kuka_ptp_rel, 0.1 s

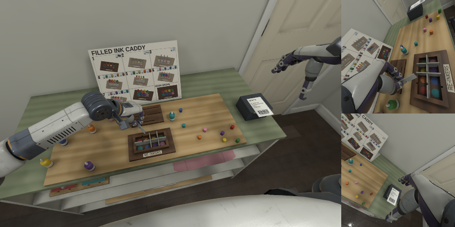R joints 45 119 -40 129 97 -50 24, 386 -432 1146, 0 0 -100, 100 0 0, 96, tips 15 -12 123, 21 106 124, 4 106 125, -13 107 122, -28 104 102. L joints 54 37 -72 104 56 -55 9, 516 44 893, 0 0 -100, -58 82 0, 0, tips 15 -39 124, 23 -52 126, 6 -54 125, -10 -43 56, -22 -42 51. Torso joints 745. Base. Camera 123 -16 1449, 59 -13 -80, -22 -98 0

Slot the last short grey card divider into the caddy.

L: PTP_REL {A1 0.37, A2 0.27, A3 -0.41, A4 -0.04, A5 3.32, A6 0.37, A7 -4.95}
